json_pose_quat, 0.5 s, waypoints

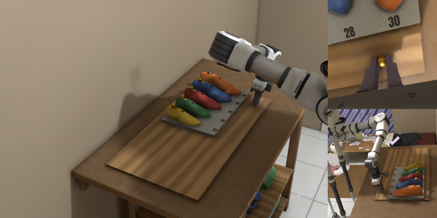R 565 -372 29, 17 -1 -99, -7 -100 0, 15. Base. Camera 199 1065 928, 41 -74 -54, -89 -46 -4
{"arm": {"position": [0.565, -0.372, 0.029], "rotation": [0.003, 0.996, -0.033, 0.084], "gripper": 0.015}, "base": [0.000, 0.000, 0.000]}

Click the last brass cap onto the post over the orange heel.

{"arm": {"position": [0.627, -0.386, 0.102], "rotation": [0.003, 0.996, -0.033, 0.085], "gripper": 0.007}}
